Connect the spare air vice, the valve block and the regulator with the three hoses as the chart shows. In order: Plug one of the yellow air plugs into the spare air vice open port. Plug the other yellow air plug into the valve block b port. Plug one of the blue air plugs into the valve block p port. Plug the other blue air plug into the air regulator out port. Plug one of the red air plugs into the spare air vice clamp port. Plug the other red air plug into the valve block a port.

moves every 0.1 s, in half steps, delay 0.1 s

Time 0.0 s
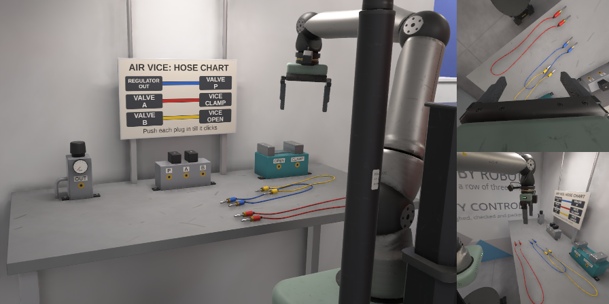C512 R554538576497600504400497509110e602488497

hold
B505500500
B517500500
B528500500
B529500500
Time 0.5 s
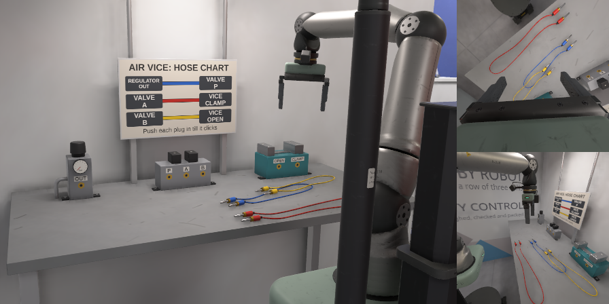C512 R551538582497600504400497509110e600488503

B519500500
hold
hold
hold
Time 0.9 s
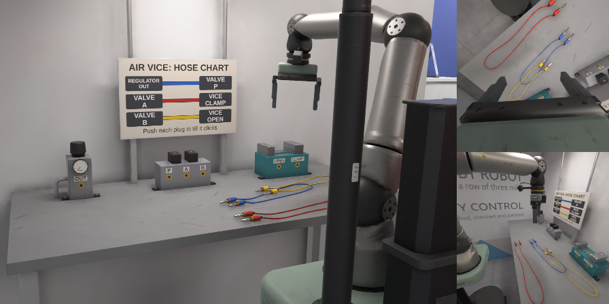C512 R549538586497600504400497509110e598488507

hold
hold
R501502502
R498514510498502501500
R496528522496506502500
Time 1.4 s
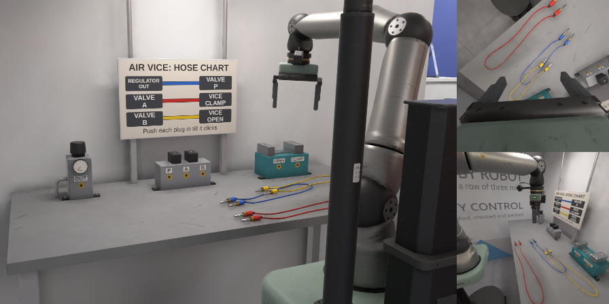C512 R549538586497600503400497509110e598489508

R491548539496512505500
R488566551493518508500
R485580559488526511500
R484588560482534514469
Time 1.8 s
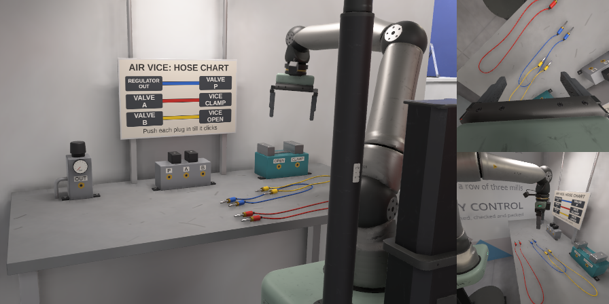C512 R547550596493600498402493520110e599496522

R481590559480538513500
R480592557478540514460
R478594554477542512460
R478596549476540510478
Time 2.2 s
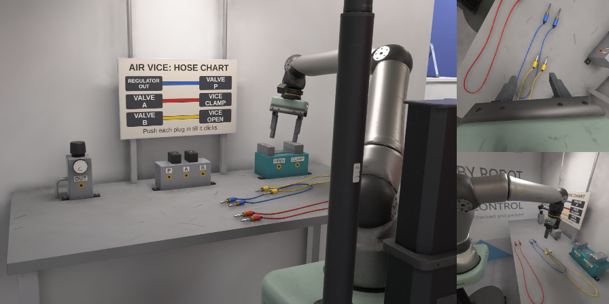C512 R542570608481597486413490549039e599510541

R477594543475536508500
R477590534477530507500e493574560
R479578520484524504500e497558542
R482566509487516502500
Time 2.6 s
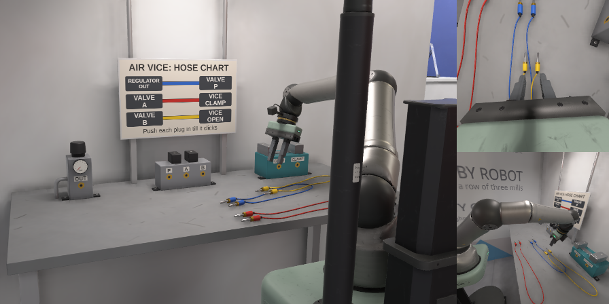C512 R537591617470592474429497571028e597525554

R485546501492510502500
R489530497496506502500
R495512496
R497504499
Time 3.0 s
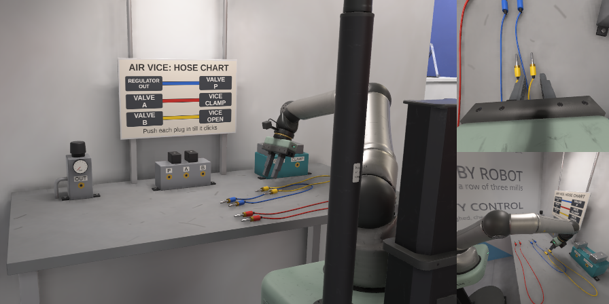C512 R534600617468590472434500575028e596529556

hold
hold
R496510497500500500490
R492522493
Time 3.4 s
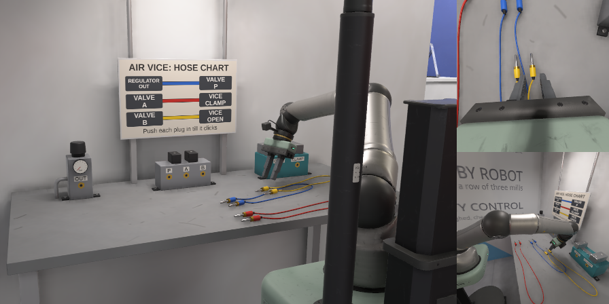C512 R534601617467590472434500576018e596529556

R489532492
R488534490500498500500
R489528492
R492520493
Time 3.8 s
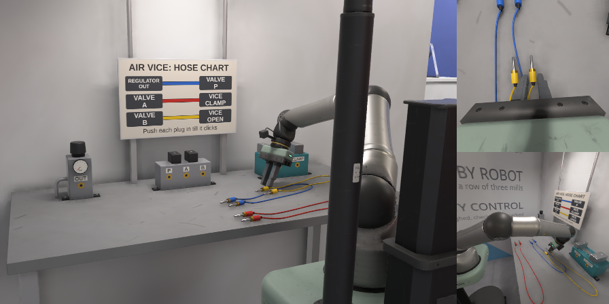C512 R532607615468590471434500575018e596531557

hold
hold
R500500500
hold
R500500500500500500482
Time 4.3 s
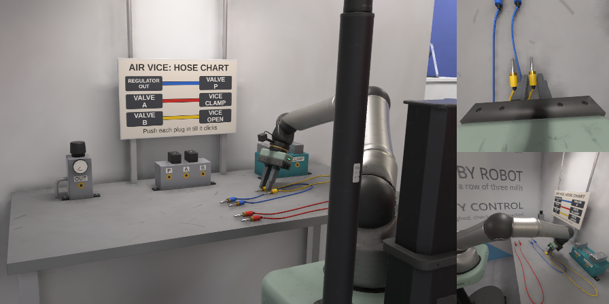C512 R531609614468590471434500575018e596531557

hold
hold
hold
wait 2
R501484502501506497500
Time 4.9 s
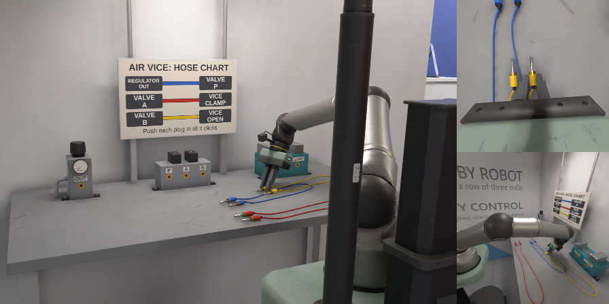C512 R531609614468590471434500575014e596531557

R505468504500514496500
R511458508502528490500
R518458513503544487500
R524460517503556485500
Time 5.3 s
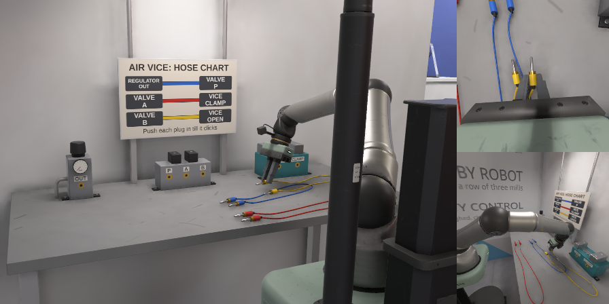C512 R533601616469593479451503587014e596523553

R530468523504562487500
R531476525503562489500
R532482528504564491500
R531488529505564493500
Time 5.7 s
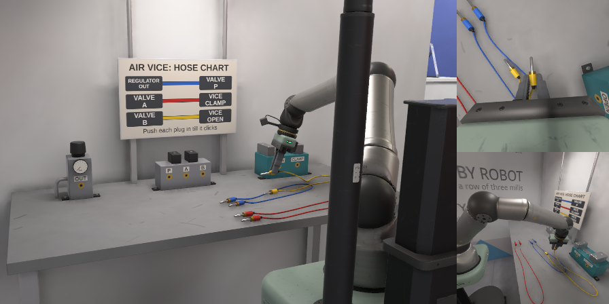C512 R540595622471596497498503600014e594513545

R531492529506564495500
R531496529506564499500
R531498529508564503500
R533502533509564504500e491482482
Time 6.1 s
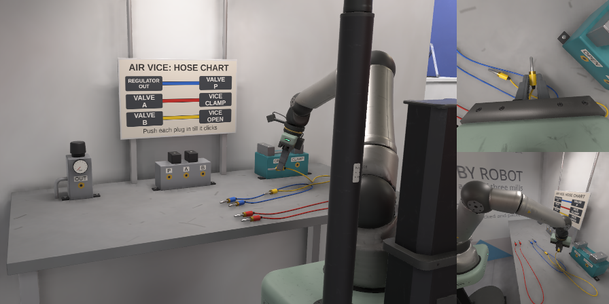C512 R547594628475596515545498589014e591506540

R529506535508562507500e490486489
R528510537509560509500e484490495
R524514537509558509500e481494498
R516518537509548509500
